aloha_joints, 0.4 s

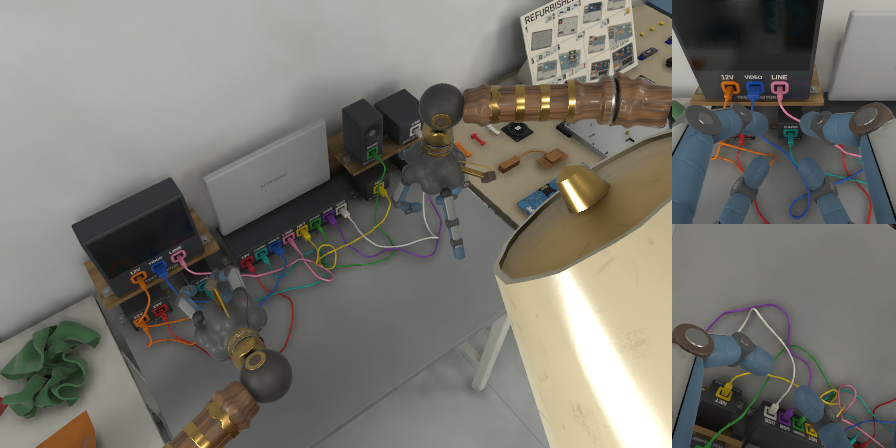R joints 59 91 -97 107 -92 82 153, 657 -326 197, 0 0 -100, 25 97 0, 33, tips 0 -26 163, 144 0 160, 0 26 163, -146 0 157. L joints 57 66 -109 131 -5 -79 -142, 722 166 217, 91 0 -41, 29 -70 65, 50, tips 0 35 179, 34 0 179, 0 -35 179, -35 0 179. Torso joints 357. Base. Camera 86 239 1184, 52 -30 -80, -55 -83 -5
[1.003, 1.160, -1.909, 2.279, -0.093, -1.371, -2.474, 0.26, 0.000, 0.035, 0.179, 0.034, 0.000, 0.179, 0.000, -0.035, 0.179, -0.035, 0.000, 0.179, 1.028, 1.585, -1.698, 1.866, -1.600, 1.439, 2.666, 0.17, 0.000, -0.026, 0.163, 0.144, 0.000, 0.160, 0.000, 0.026, 0.163, -0.146, 0.000, 0.157, 0.357, 0.000, 0.000, 0.000]

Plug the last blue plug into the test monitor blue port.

[0.948, 1.085, -2.001, 2.377, -0.248, -1.548, -2.456, 0.26, 0.000, 0.034, 0.179, 0.034, 0.000, 0.179, 0.000, -0.034, 0.179, -0.035, 0.000, 0.179, 1.027, 1.587, -1.697, 1.865, -1.598, 1.441, 2.666, 0.17, 0.000, -0.025, 0.162, 0.146, 0.000, 0.157, 0.000, 0.027, 0.163, -0.146, 0.000, 0.157, 0.355, 0.000, 0.000, 0.000]
